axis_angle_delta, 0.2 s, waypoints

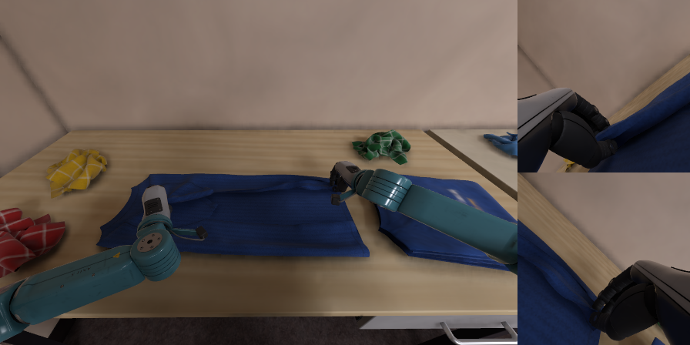R 654 -240 814, 34 0 -94, 94 0 34, 3, tips 16 39 123, 21 57 125, 4 58 124. L 579 268 824, 59 31 -74, -66 -35 -67, 4, tips 16 -39 123, 21 -58 125, 4 -59 124. Base. Head 0 40. Camera 211 0 1241, 77 0 -64, 0 -100 0

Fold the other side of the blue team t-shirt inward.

right position: -0.4 0.0 0.3; gripper: 3.8; thumb: -0.2 -2.1 0.2; index: 0.0 1.7 0.1; middle: 0.0 1.5 0.1
left position: -0.5 -0.2 0.4; gripper: 4.1; thumb: -0.1 2.3 0.2; index: 0.0 -1.7 0.0; middle: 0.0 -1.5 0.1
base: 0.0 0.0 0.0
